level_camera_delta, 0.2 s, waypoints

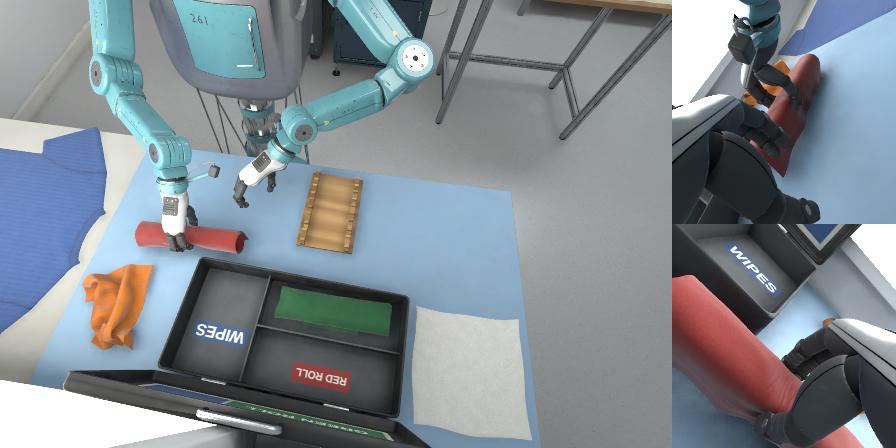R -338 784 370, 0 100 -2, -15 -2 -99, 36, tips 15 19 124, 22 70 125, 4 71 126. L -176 737 468, -11 99 -8, 80 14 59, 60, tips 15 -9 124, 22 -84 126, 4 -84 125. Base. Camera 1683, 3 89 46, 100 -3 0

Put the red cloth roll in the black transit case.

R500493501500500500485t503536488i499477492m500487495 L500500501500500500501t500500500i500500500m500499500 B500500500
